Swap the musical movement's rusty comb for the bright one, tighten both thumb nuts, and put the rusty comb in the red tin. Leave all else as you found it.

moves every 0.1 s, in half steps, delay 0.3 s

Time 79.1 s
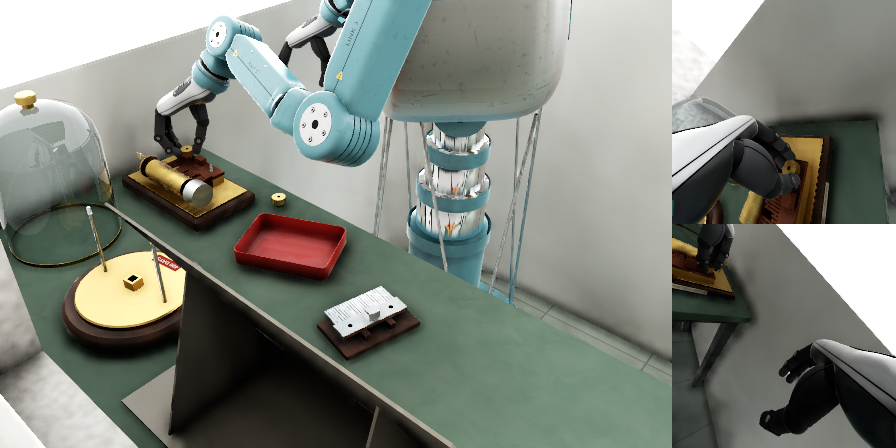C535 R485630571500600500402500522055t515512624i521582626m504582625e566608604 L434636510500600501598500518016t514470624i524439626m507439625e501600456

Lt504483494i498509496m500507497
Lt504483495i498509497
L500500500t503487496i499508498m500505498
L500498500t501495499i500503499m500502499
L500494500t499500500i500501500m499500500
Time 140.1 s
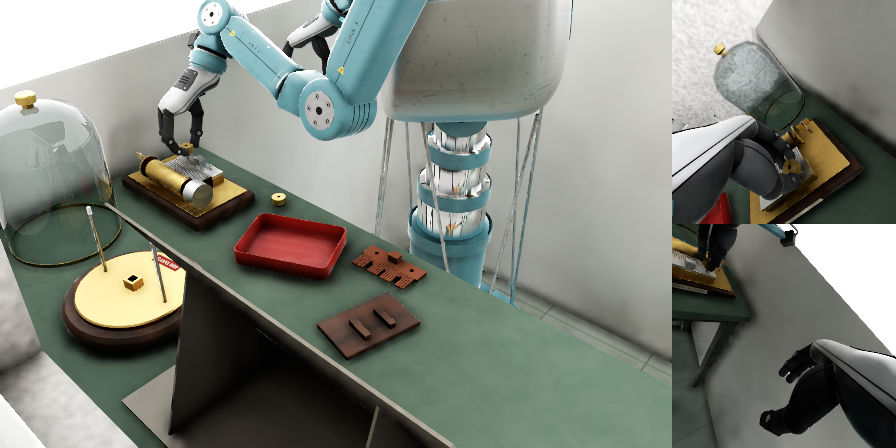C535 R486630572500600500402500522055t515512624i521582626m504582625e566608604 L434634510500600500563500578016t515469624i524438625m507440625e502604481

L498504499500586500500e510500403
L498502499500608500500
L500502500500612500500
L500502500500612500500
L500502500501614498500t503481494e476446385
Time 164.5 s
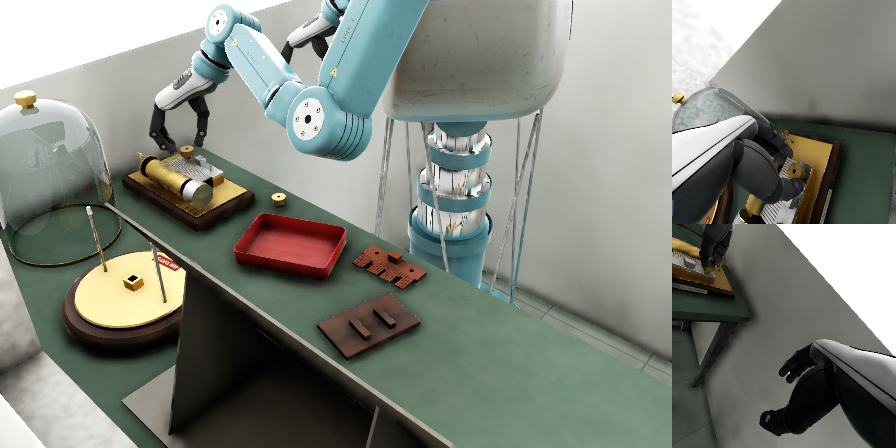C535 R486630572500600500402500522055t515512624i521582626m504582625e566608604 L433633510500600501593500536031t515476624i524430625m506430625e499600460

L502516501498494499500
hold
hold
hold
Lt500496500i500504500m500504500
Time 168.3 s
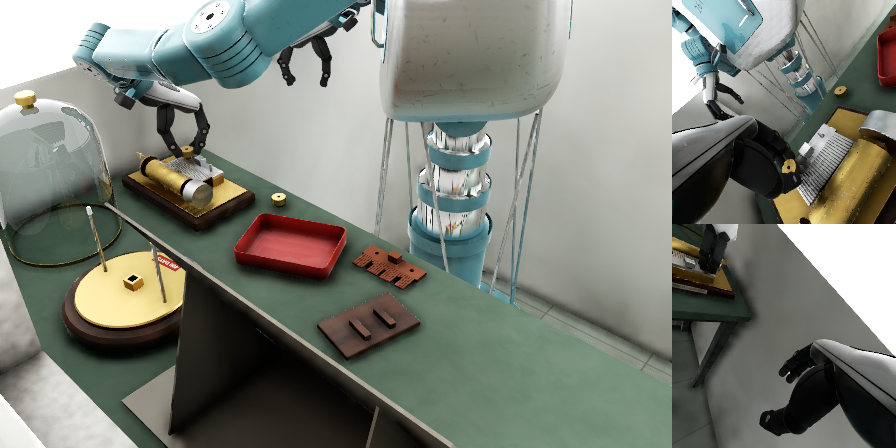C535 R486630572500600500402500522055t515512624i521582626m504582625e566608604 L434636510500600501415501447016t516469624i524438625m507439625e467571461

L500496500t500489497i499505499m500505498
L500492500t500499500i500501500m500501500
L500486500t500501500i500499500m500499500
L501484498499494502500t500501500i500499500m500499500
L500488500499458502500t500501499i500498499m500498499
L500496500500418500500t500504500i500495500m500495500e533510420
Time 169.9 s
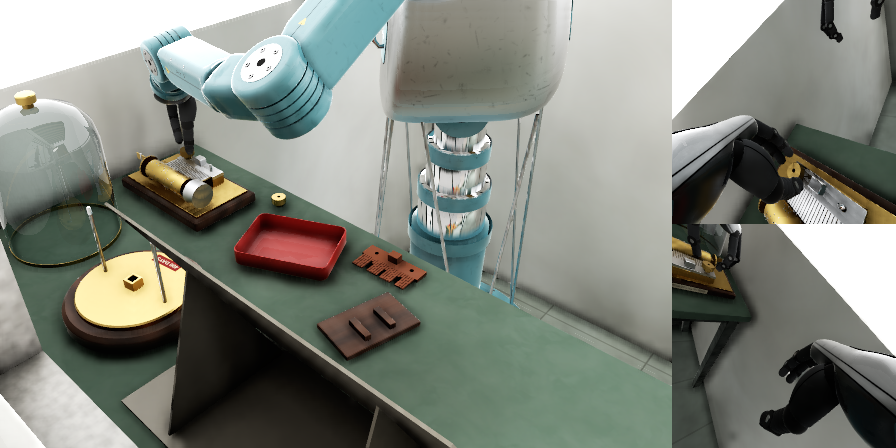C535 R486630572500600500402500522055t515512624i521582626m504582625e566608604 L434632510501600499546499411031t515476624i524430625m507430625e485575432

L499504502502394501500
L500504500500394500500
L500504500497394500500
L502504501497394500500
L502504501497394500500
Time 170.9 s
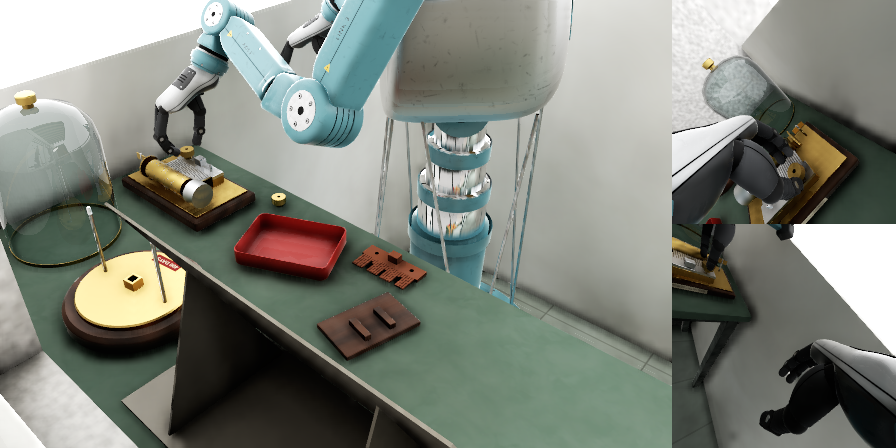C535 R486630572500600500402500522055t515512624i521582626m504582625e566608604 L434634510500600501571499571031t516476624i524430625m507430625e496601468

hold
hold
hold
Lt500497500i499502500m500503500
Lt500495500i499505500m500505500
Lm500505500
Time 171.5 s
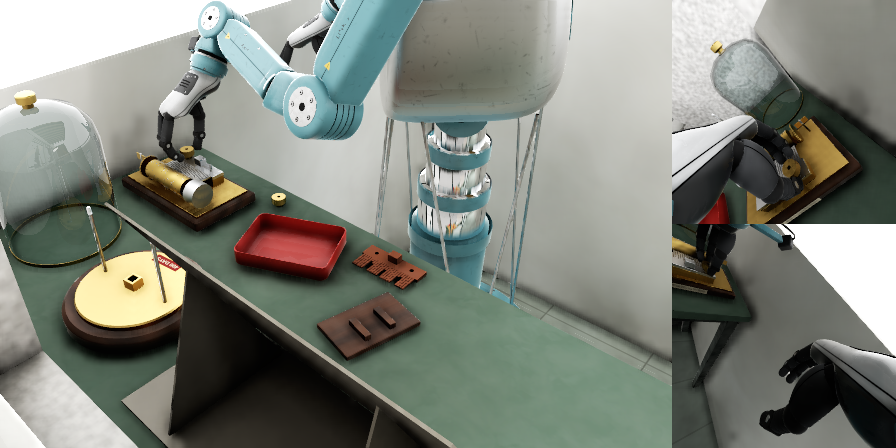C535 R486630572500600500402500522055t515512624i521582626m504582625e566608604 L434636510500600500563500578031t516476624i524430625m507430625e496601474

Lt499496500i500505500m500505500
Lt500501500i500504500m500505500
Lt500501500i500505500m500505500
Lt500499500i500501500m500501500
Lt500490498i500502499m500503498
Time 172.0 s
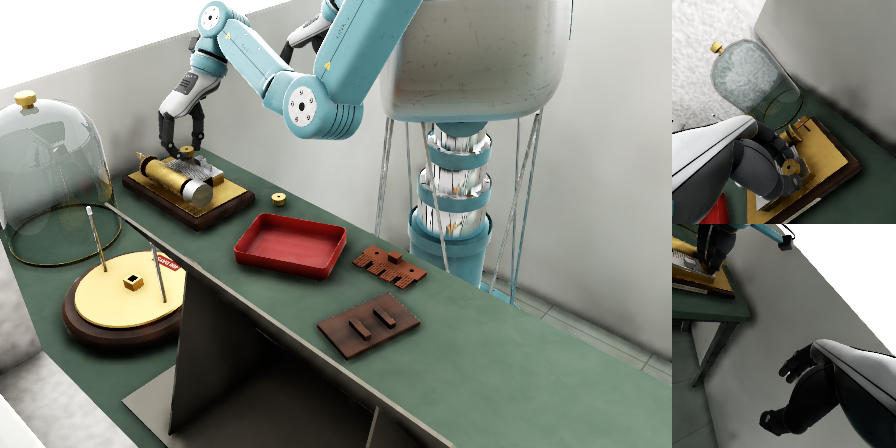C535 R486630572500600500402500522055t515512624i521582626m504582625e566608604 L434636510500600500563500578021t515472624i524436625m507436625e496601474

Lt501482495i499505498m499506497
Lt502479493i499508497m499508496
L500500500500506500500t502481494i499509497m499509496
L498498499500542500500i499510497e499496452
L497498500500582500500t502484496i499508498m500508497
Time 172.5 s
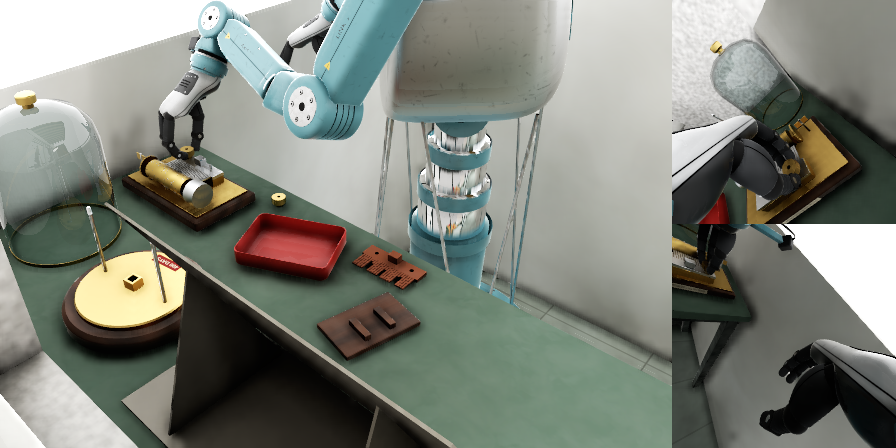C535 R486630572500600500402500522055t515512624i521582626m504582625e566608604 L434636510500600500563500578017t515470624i524437625m506438625e496601474

L497498500500602500500t502486496i498507498m500506498
L499498502500606500500t502484495i498508498m500507498e500466387
L499500502503606500500t502481494i498509497m500507497
L499500502503606500500m500508497
L500500500503606500500
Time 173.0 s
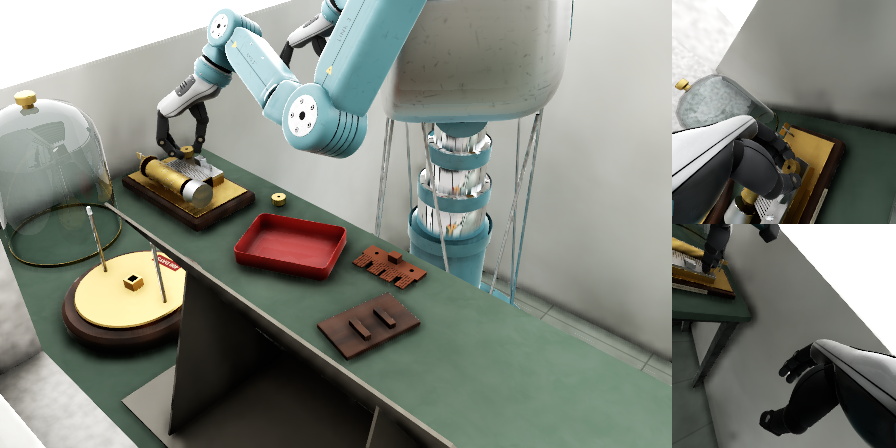C535 R486630572500600500402500522055t515512624i521582626m504582625e566608604 L434636510500600499595500530017t515470624i524438625m506439625e497600459

L502500501501606498500
L502500501501604498500
L502500501501600498500e450430470
L502500501501596498500t501483495i499508498m500507497
L502500501501592498500t500487496i500507498m500505498
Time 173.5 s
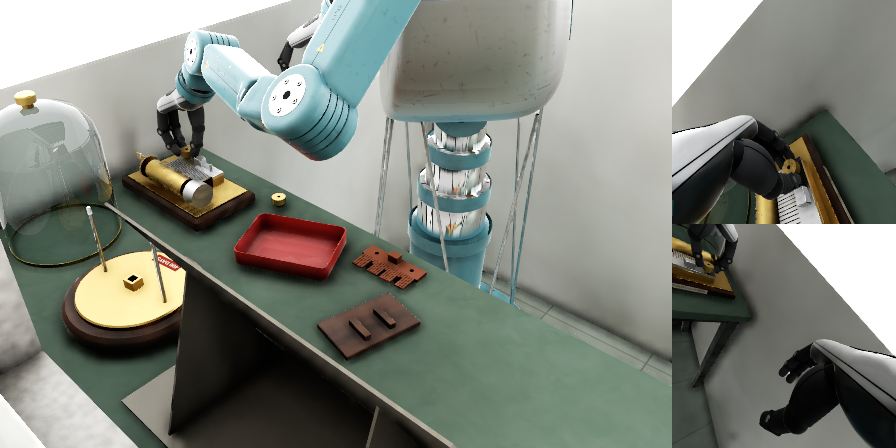C535 R486630572500600500402500522055t515512624i521582626m504582625e566608604 L434636510500600499579499439016t516470624i523438625m506439625e493585435

L502500501501596498500t500486496
L502500501501602498500t500484495i499509497m499507497
L502500501503606500500t501482494i498510497m499508496
L502498501503606500500t501481494
L502498501500606500500
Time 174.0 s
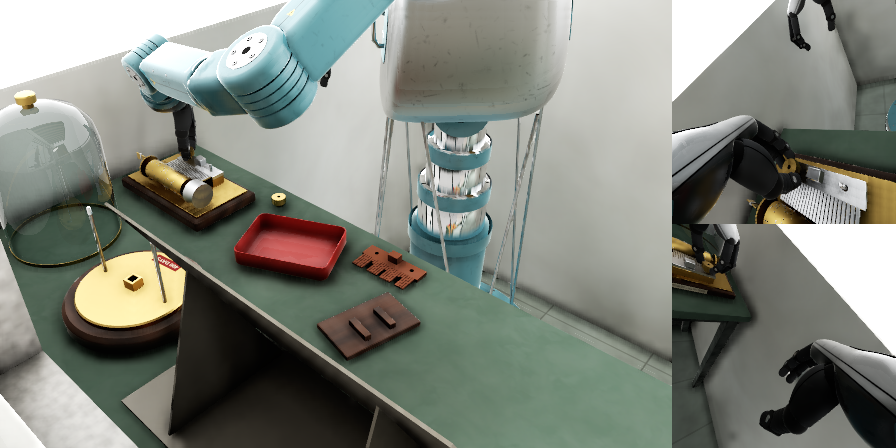C535 R486630572500600500402500522055t515512624i521582626m504582625e566608604 L434636510500600499504499400016t516469624i524437625m507439625e481573435

L502500501499606502500
L503498500500580500500
L501498498498538499500
hold
hold
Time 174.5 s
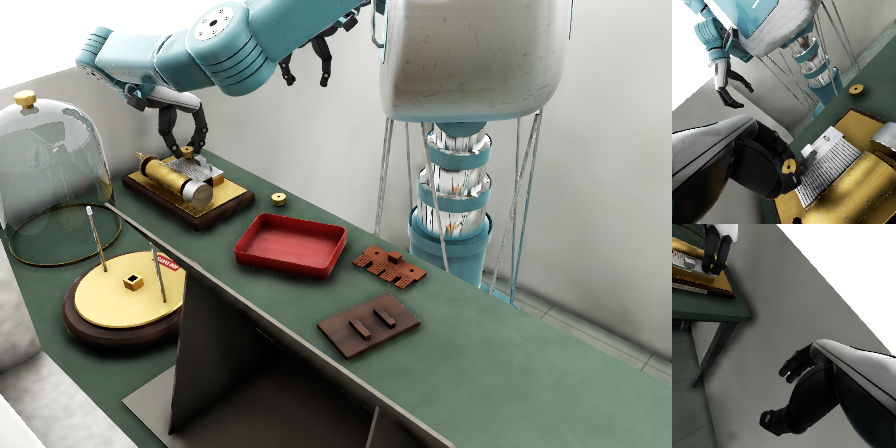C535 R486630572500600500402500522055t515512624i521582626m504582625e566608604 L434636510500600501422500438016t515470624i523438625m506439625e468572456

L501494498t501487496i499507498m500505498
L501490498t500496499i500502499m500502499
L500486500t500501500i500499500m500499500
L500482500500492503500t500501500i500498500m500499500
L500486500500456503500t501501500i500498500m500498500e514498448
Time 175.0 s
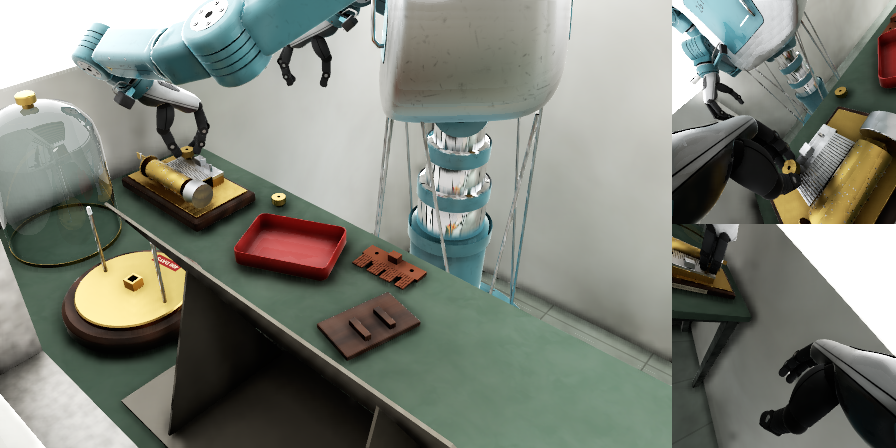C535 R486630572500600500402500522055t515512624i521582626m504582625e566608604 L434636510501600500416501445017t515470624i523438625m506439625e466571461

L501496498499418502500t501504500i500495500m500494500
L500498497500398500500t500505500i500494500m500493500
L498498499500394500500t500504500m500494500
L500498500503394500500
L500496500502394501500
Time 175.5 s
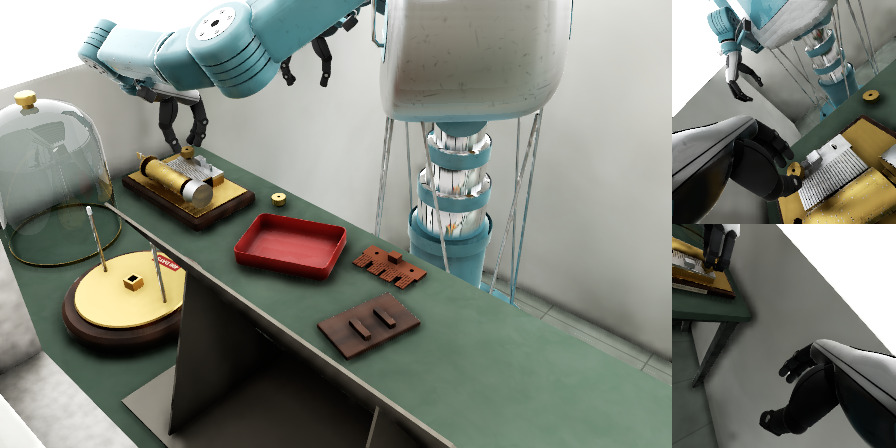C535 R486630572500600500402500522055t515512624i521582626m504582625e566608604 L434633510500600499443499418025t515474624i523434625m506435625e469571452

L502496501502398501500e550508447
L502496504503402502500m501500500e558540473
L502498501502400501500e565566496
L500498500502396501500
L498500499500394503500
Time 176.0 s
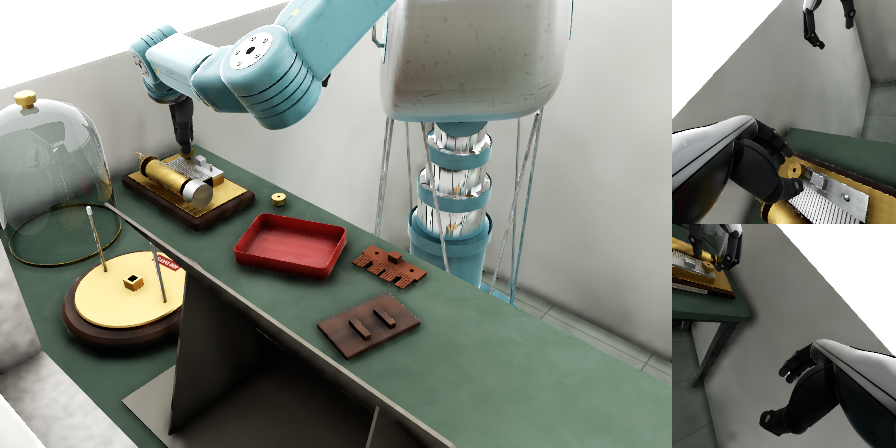C535 R486630572500600500402500522055t515512624i521582626m504582625e566608604 L434633510501600499533499406031t515476624i523430625m506430625e482572433

L497502500500394503500
L499504502499394502500
L500504500499394502500
L500502500499394502500
L500504500497394500500
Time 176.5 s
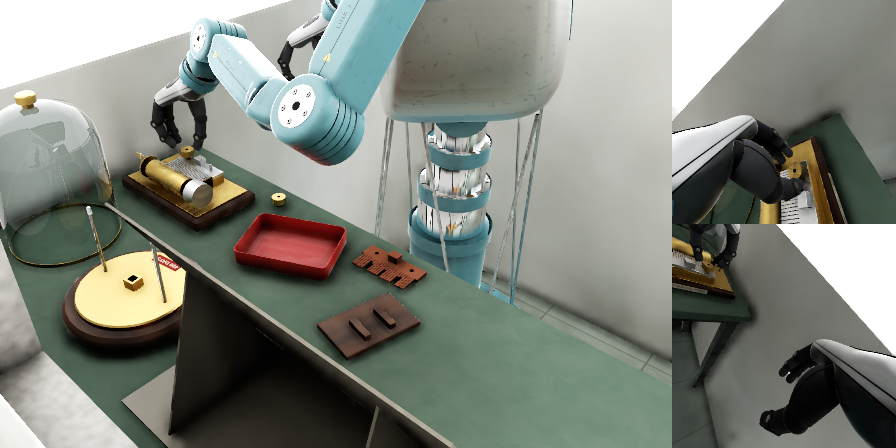C535 R486630572500600500402500522055t515512624i521582626m504582625e566608604 L434633510501600500596500471031t515476624i523430625m507430625e495589439

L502504501498394499500
L500504503498396499500e482508607
L503510502497428500500
L502516501497470500500
L502516501
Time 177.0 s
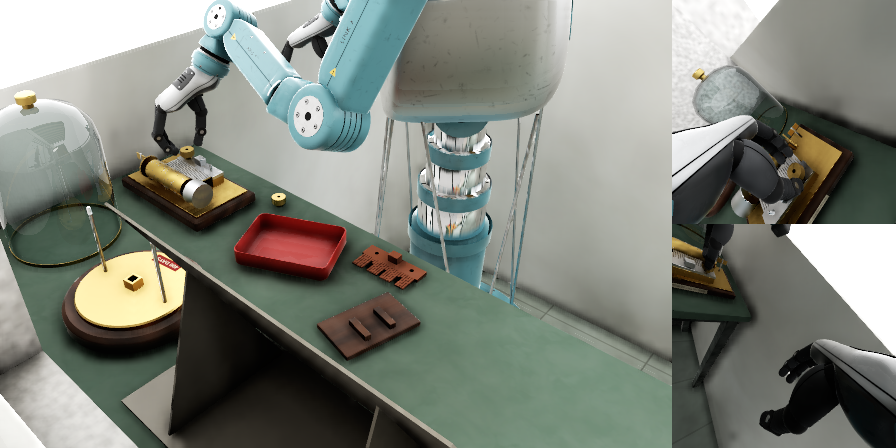C535 R486630572500600500402500522055t515512624i521582626m504582625e566608604 L434633510500600502579499562031t515476624i523430625m507430625e498602466

L500508500498500499500
hold
hold
hold
Lt500495500i500504500m500504500
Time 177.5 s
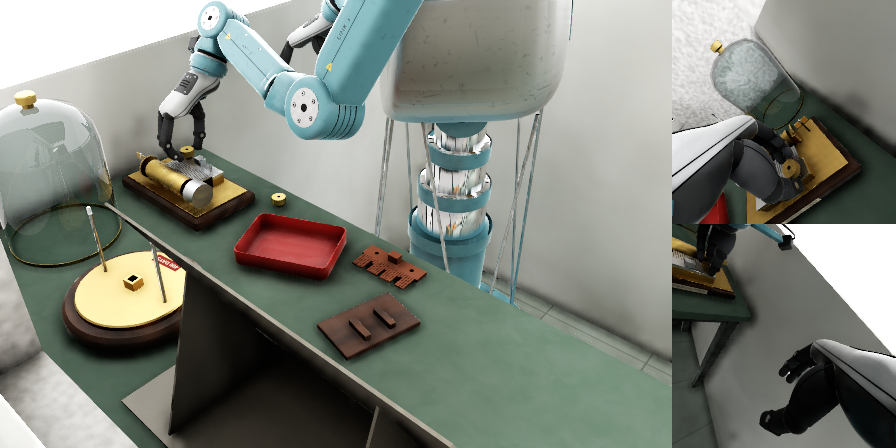C535 R486630572500600500402500522055t515512624i521582626m504582625e566608604 L434636510500600500563500578031t515476624i523430625m507430625e497602475

Li500505500m500505500
Lt500495500i500505500m500505500
Lt500495500i500505500m500505500
Li500505500m500505500
Lt500501500i500505500m500502500
L500500500t500496499i500501499
Lt501488496i499504498m499505497
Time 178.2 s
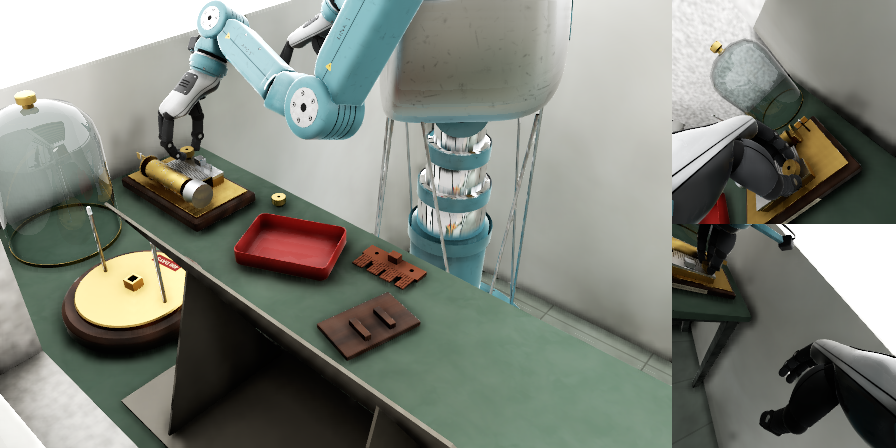C535 R486630572500600500402500522055t515512624i521582626m504582625e566608604 L434636510500600500563500578021t515471625i523436625m507436625e497602475

Lt502480494i499507497m499508496
Lt502479493i499509497m499509496
L500498500500516500500
L498498499500554500500t501481494
L498498499500588500500e506488402
L500498500502602501500
L500500500502606501500
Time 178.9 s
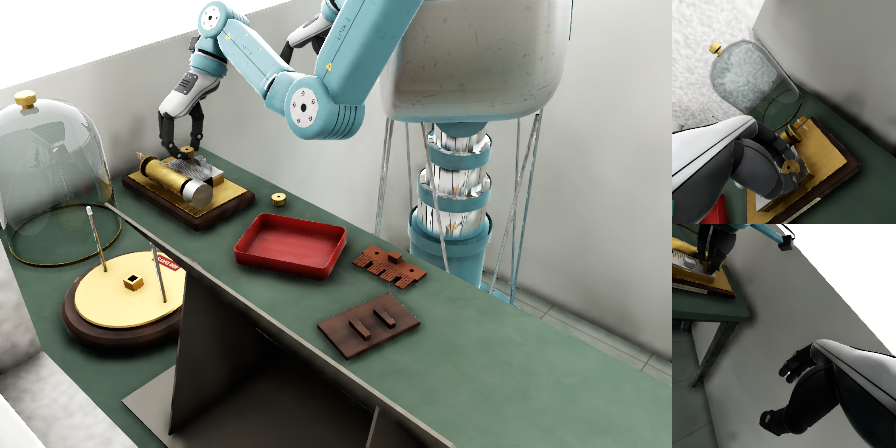C535 R486630572500600500402500522055t515512624i521582626m504582625e566608604 L434636510500600500566500575016t516469624i524438625m506438625e497602474

L500500500500606500500e490454390
L500498500500606500500
L500498500501604498500
L500498500501604498500
L500500500501602498500
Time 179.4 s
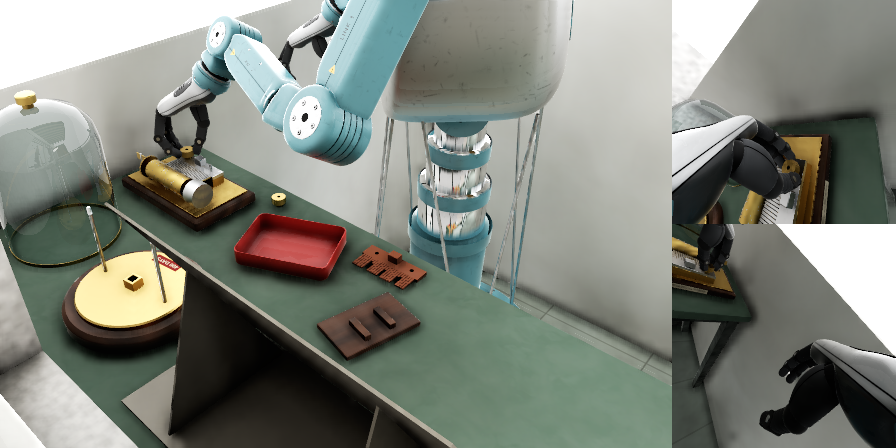C535 R486630572500600500402500522055t515512624i521582626m504582625e566608604 L434636510500600499600500497016t516469624i524439625m506438625e497595447

L500500500503600500500
L500498500503596500500e452444491
L498498499501592498500
L498498499501594498500
L500498500501602498500
